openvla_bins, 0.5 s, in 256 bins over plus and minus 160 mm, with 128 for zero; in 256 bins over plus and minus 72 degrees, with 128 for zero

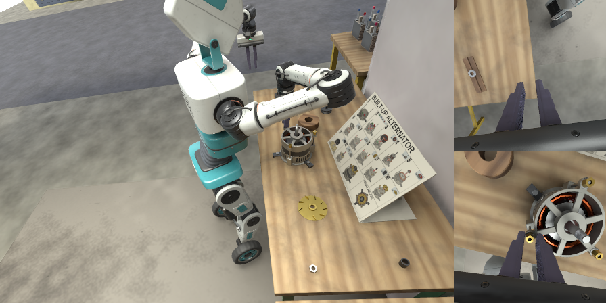R 267 -131 1116, 16 69 71, 9 70 -71, 20. L 138 -463 1322, 16 69 71, -99 12 11, 20. Base. Camera 887, -16 -69 -71

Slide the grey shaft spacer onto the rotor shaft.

134 112 61 128 128 128 76 128 128 128 128 128 128 40 128 128 128
